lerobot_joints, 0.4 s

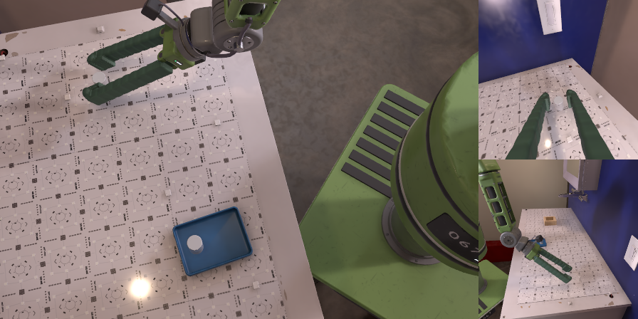R joints 82 54 112 152 41 8, 266 -710 44, 41 -69 -60, -86 -51 1, 48. Torso joints 93. Camera 534 -245 889, -30 -17 -94, -53 85 1
{"j1.pos": 82.2, "j2.pos": 54.2, "j3.pos": 111.6, "j4.pos": 151.8, "j5.pos": 40.6, "j6.pos": 7.9, "grip.pos": 34, "t1.pos": 92.7}

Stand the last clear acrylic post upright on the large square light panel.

{"j1.pos": 82.0, "j2.pos": 51.0, "j3.pos": 115.0, "j4.pos": 152.2, "j5.pos": 40.8, "j6.pos": 7.6, "grip.pos": 35, "t1.pos": 92.7}
